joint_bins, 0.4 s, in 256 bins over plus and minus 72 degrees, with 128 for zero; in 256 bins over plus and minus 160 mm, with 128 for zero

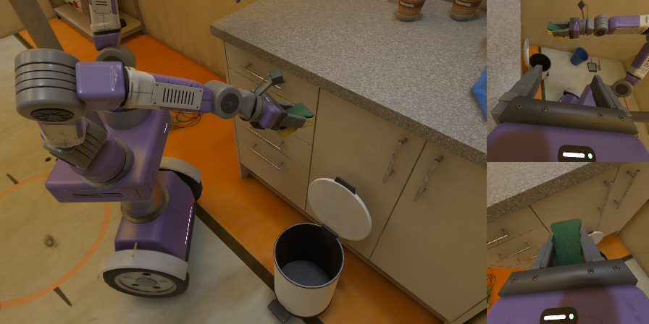R joints 27 21 36 113 124 -5 19, 570 -108 896, 71 40 -58, 49 -87 0, 46. L joints 12 -2 -4 94 39 85 107, 390 194 1079, 24 -82 -52, -84 -45 32, 94. Torso joints 20. Camera 508 -733 1439, -8 66 -75, 100 3 -8

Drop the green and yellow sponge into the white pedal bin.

99 142 77 131 147 159 108 120 128 128 128 128 128 128 128 255 128
